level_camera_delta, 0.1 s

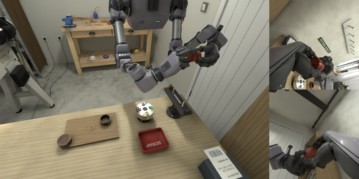R 240 251 513, 95 -4 30, 6 -95 -29, 36, tips 15 22 124, 23 73 125, 5 73 125, -12 43 55, -28 41 50. L 272 251 522, -96 1 -27, -26 -22 94, 36, tips 15 -21 124, 23 -73 126, 5 -71 125, -11 -40 60, -27 -38 54. Base. Camera 600, 1 65 76, 100 -2 0

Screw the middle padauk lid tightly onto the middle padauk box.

R500501500546502511485t503530491i499484496m500486495r500500500l500500500 L499499501454499489485t503470490i498519495m500515495r500499497l500499498 B500500500
